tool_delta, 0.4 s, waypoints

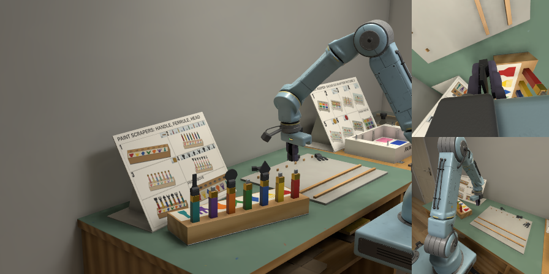R 282 534 1765, 7 100 5, 59 0 -81, 13. Base. Camera 1526, 0 26 97, 100 0 0

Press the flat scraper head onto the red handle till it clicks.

R430585462499499509487 B500501500
